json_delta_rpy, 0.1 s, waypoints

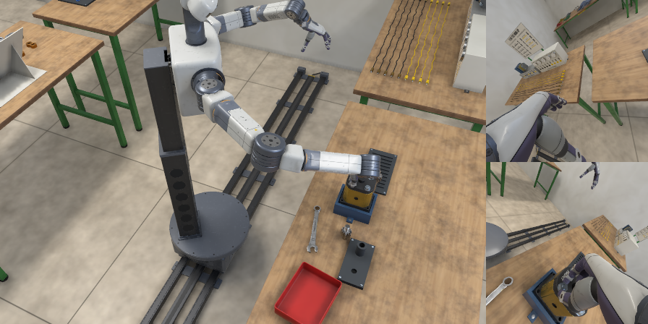R 537 -497 180, 0 0 -100, 29 96 0, 4, tips 16 33 124, 16 60 126, 7 45 62, -10 43 56, -22 41 51. L 592 205 297, 0 0 -100, -100 0 0, 96, tips 15 12 123, 21 -106 124, 4 -106 125, -13 -107 122, -28 -104 102. Base. Camera 10 -1438 1372, 9 68 -73, 99 -17 -3

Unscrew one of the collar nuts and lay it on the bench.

{"right": {"position": {"x": -0.9, "y": -0.5, "z": -0.5}, "rotation": {"roll": -0.2, "pitch": 0.1, "yaw": 0.6}, "grip": 0.00, "thumb": {"thumb_x": 1.0, "thumb_y": 11.9, "thumb_z": -3.8}, "index": {"index_x": 2.4, "index_y": -14.6, "index_z": -5.1}, "middle": {"middle_x": 0.0, "middle_y": 0.0, "middle_z": -0.1}, "ring": {"ring_x": 0.2, "ring_y": -0.6, "ring_z": 0.1}, "little": {"little_x": 0.5, "little_y": 0.0, "little_z": 0.0}}, "left": {"position": {"x": -1.3, "y": -0.1, "z": 0.7}, "rotation": {"roll": 0.0, "pitch": -0.1, "yaw": 0.0}}, "base": {"forward": 0.1, "left": 0.1, "turn_left": 0.1}}
